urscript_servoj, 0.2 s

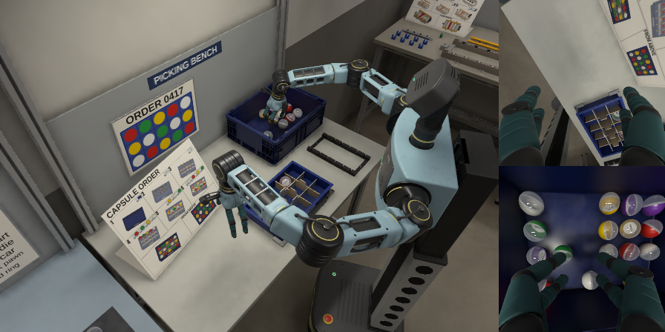R joints 89 56 -94 79 -102 82 -40, 566 -396 137, 12 -18 -98, -43 -89 11, 42, tips 19 -29 131, 19 29 131, -19 29 131, -19 -29 131. L joints 107 43 -101 78 -78 93 -16, 550 254 250, 0 0 -100, 64 -77 0, 112, tips 18 66 131, 19 -66 131, -19 -66 131, -19 66 131. Torso joints 760. Base. Camera 311 874 1160, 19 -66 -72, -96 -28 0
servoj([1.5495, 0.9816, -1.6454, 1.3793, -1.7792, 1.4337, -0.7063]) # right
rq_move(159) # right
set_thumb([0.019, -0.029, 0.131]) # right
set_index([0.019, 0.029, 0.131]) # right
set_middle([-0.019, 0.029, 0.131]) # right
set_ring([-0.019, -0.029, 0.131]) # right
servoj([1.8720, 0.7518, -1.7626, 1.3672, -1.3617, 1.6290, -0.2786]) # left
rq_move(0) # left
set_thumb([0.018, 0.066, 0.131]) # left
set_index([0.019, -0.066, 0.131]) # left
set_middle([-0.019, -0.066, 0.131]) # left
set_ring([-0.019, 0.066, 0.131]) # left
set_torso([0.760])
set_base([0.000, 0.000, 0.0000])

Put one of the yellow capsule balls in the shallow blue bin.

servoj([1.4819, 0.9928, -1.6726, 1.2103, -1.8061, 1.2921, -0.8523]) # right
servoj([1.8707, 0.7515, -1.7634, 1.3673, -1.3625, 1.6278, -0.2786]) # left
set_thumb([0.019, 0.066, 0.131]) # left
set_middle([-0.019, -0.065, 0.131]) # left
set_base([0.000, 0.000, 0.0003])
